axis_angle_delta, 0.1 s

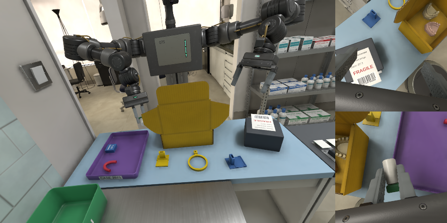R 556 -178 109, 47 17 -87, 35 -94 0, 21. L 577 275 225, 31 -44 -84, -82 -58 0, 110. Base. Camera 1136 12 464, -87 -10 -49, -3 99 -14

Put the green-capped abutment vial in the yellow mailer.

right position: 0.1 3.6 0.5; rotation: 0.00 0.00 1.00 10.0; gripper: 1.9
left position: 0.0 0.0 0.0
base: 0.0 0.0 0.0
